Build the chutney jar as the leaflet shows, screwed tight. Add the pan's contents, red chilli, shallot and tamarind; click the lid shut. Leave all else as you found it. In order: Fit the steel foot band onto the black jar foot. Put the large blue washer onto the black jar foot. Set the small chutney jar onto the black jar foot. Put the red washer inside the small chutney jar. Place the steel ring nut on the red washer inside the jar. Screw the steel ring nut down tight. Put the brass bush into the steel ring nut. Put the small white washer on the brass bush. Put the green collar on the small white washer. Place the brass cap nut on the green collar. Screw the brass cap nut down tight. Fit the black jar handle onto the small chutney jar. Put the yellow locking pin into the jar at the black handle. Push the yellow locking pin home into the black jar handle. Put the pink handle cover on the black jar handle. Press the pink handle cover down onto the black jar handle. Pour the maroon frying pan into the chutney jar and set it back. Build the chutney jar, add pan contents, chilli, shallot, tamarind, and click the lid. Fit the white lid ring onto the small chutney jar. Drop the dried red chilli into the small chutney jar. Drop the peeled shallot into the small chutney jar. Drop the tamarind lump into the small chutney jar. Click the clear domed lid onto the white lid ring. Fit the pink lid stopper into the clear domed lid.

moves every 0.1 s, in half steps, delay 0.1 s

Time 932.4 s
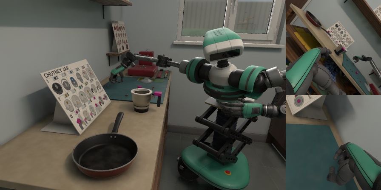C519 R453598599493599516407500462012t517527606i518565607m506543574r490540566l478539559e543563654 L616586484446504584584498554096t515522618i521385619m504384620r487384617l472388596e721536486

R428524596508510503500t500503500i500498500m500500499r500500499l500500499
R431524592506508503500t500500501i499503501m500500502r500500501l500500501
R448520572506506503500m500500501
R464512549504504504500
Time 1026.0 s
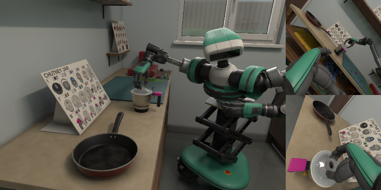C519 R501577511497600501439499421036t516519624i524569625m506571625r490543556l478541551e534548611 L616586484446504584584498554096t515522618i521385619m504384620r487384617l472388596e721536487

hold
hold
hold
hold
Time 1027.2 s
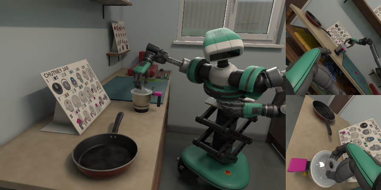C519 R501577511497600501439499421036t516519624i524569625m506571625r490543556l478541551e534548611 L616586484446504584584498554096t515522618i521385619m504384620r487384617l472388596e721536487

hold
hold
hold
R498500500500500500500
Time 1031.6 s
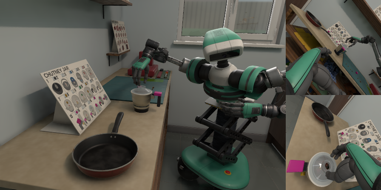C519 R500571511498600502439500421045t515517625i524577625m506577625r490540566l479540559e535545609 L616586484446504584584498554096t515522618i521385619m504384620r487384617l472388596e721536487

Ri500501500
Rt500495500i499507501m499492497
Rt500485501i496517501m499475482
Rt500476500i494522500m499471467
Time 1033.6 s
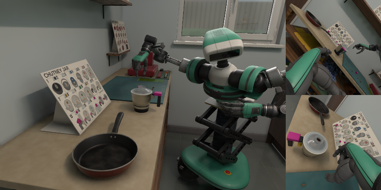C519 R499566544498600501438499422036t515512625i515583625m506543574r490540566l479540559e537549635 L616586484446504584584498554096t515522618i521385619m504384620r487384617l472388596e721536487

R496498625500500498500t500503500i500494500m500501500r500499500
R494500625t500498500i500501500m500500501r500500501l500500501
R494508625t500499500i500501500
R494518621502502498500
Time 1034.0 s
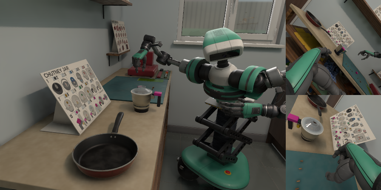C519 R498566570498600500438499422031t515515624i515578625m506544574r490540566l478539559e545556654 L616586484446504584584498554096t515522618i521385619m504384620r487384617l472388596e721536487

R493536615
R495556607500500498500
R496576595500500498500
R495588583
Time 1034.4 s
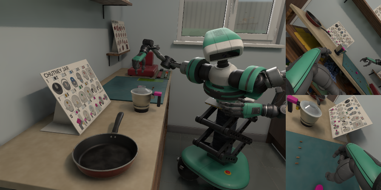C519 R497575594499600500437499422032t515514624i515579625m506544574r490540566l478539560e556567668 L616586484446504584584498554096t515522618i521385619m504384620r487384617l472388596e721536487

R496592571500502498500e562540543
R497590564
R498572550
R497548534
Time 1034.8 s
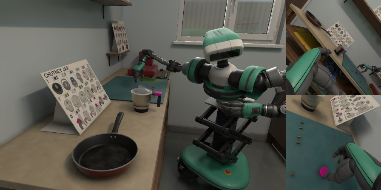C519 R496594609500600500436500423032t515514624i515579625m506544574r490540566l478539560e569577677 L616586484446504584584498554096t515522618i521385619m504384620r487384617l472388596e721536487

R499526518
hold
hold
R500498500
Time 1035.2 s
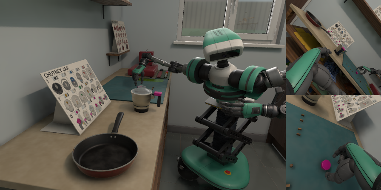C519 R496599612500600501436500423032t515514624i515579625m506544574r490540566l478539560e573579679 L616586484446504584584498554096t515522618i521385619m504384620r487384617l472388596e721536487

hold
hold
hold
R506510498
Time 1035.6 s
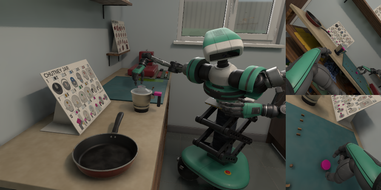C519 R496599613500600501436500423032t515514624i515579625m506544574r490540566l478539560e573579679 L616586484446504584584498554096t515522618i521385619m504384620r487384617l472388596e721536487

R512520495
R510524497
R504522500
R500514500498500500500
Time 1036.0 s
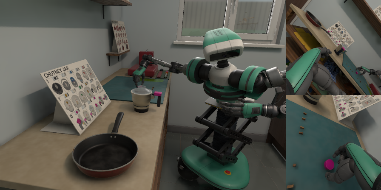C519 R498603612500600501436500423032t515514624i515579625m506544574r490540566l478539560e575580679 L616586484446504584584498554096t515522618i521385619m504384620r487384617l472388596e721536487

hold
hold
hold
hold
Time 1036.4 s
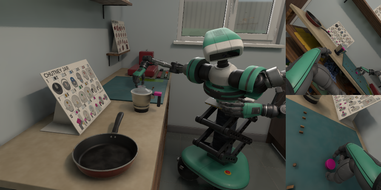C519 R497604612500600500436500423032t515514624i515579625m506544574r490540566l478539560e575581680 L616586484446504584584498554096t515522618i521385619m504384620r487384617l472388596e721536487

Rt500505500i500495500
hold
Rt500505500i500495500
Rt500504500i500495500
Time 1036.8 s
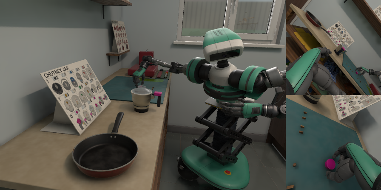C519 R497604612500600500436500423026t515518624i515575625m506544574r490540566l478539560e575581680 L616586484446504584584498554096t515522618i521385619m504384620r487384617l472388596e721536487

Rt500504500i500495500
Rt500504500i500495500
Rt500504500i500495500
Rt500504500i500495500
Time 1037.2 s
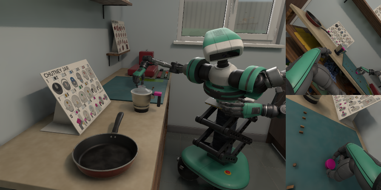C519 R497604612500600500436500423019t515523624i515570625m506543574r490540566l478539560e575581680 L616586484446504584584498554096t515522618i521385619m504384620r487384617l472388596e721536487

Rt500504500i500495500
Rt500506499i500494499
Rt501516496i502484495m500500497r500500497l501500498
Rt502526491i504474490
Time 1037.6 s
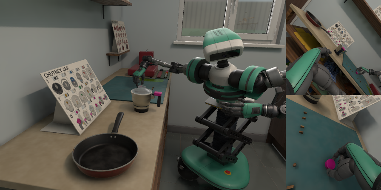C519 R497604612500600500436500423016t515524625i515568626m506543574r490540566l478539560e575581680 L616586484446504584584498554096t515522618i521385619m504384620r487384617l472388596e721536487

Rt502528490i504473489m500500497r500500497l501500497
Rt502529490i504472489m500500497r500500497
Rt503529490m500500497r500500497l501500497
Rm500500497r500500497
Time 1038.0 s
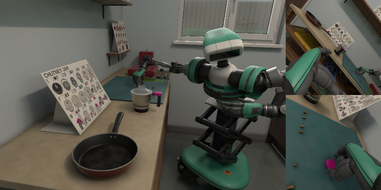C519 R497604612500600500436500423014t515525624i515566625m506544570r490540562l479539556e575581680 L616586484446504584584498554096t515522618i521385619m504384620r487384617l472388596e721536487

Rm500500497r500500497l500500498
Rm500500497r500501497l500500498
hold
Rm500500497r500501498l500501498
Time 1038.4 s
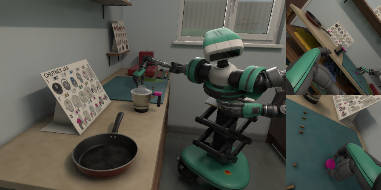C519 R497604612500600500436500423014t515526624i515566625m506544566r490540559l479539553e575581680 L616586484446504584584498554096t515522618i521385619m504384620r487384617l472388596e721536487

hold
hold
Rm500501499r499501499l500501499
hold
